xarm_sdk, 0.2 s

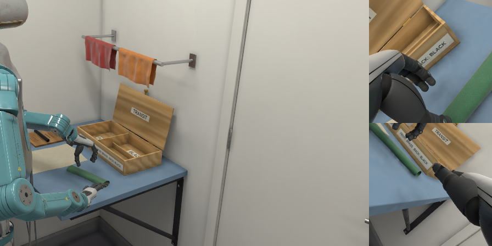R 330 -158 819, 31 28 -91, 67 62 42, 30, tips 56 104 75, 26 143 97, 4 154 102. L 391 130 869, 3 1 -100, -97 -25 -3, 54, tips 15 -13 125, 21 -81 126, 4 -82 126. Base. Camera -52 -1382 1675, 49 80 -36, 87 -49 9
right.set_servo_cartesian([330.3, -157.7, 819.4, 155.4, 0.4, 132.6])
right.set_gripper_position(264)
right.move_thumb(55.5, 103.8, 74.7)
right.move_index(26.5, 143.5, 97.1)
right.move_middle(4.3, 153.7, 101.7)
left.set_servo_cartesian([391.4, 130.0, 869.3, -178.2, -0.1, -75.6])
left.set_gripper_position(477)
left.move_thumb(15.0, -12.6, 124.5)
left.move_index(21.1, -81.2, 125.5)
left.move_middle(4.1, -81.8, 125.6)
base.move(0.0, 0.0, 0.0)

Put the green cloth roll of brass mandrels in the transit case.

right.set_servo_cartesian([330.6, -157.5, 819.1, 155.4, 0.4, 132.6])
right.set_gripper_position(263)
right.move_thumb(55.4, 104.0, 74.8)
right.move_index(26.4, 143.4, 97.1)
right.move_middle(4.4, 153.2, 102.6)
left.set_servo_cartesian([395.3, 119.4, 855.6, -179.6, 0.0, -68.8])
left.set_gripper_position(486)
left.move_thumb(15.1, -11.6, 124.5)
left.move_index(21.1, -81.7, 125.5)
left.move_middle(4.1, -82.1, 125.6)
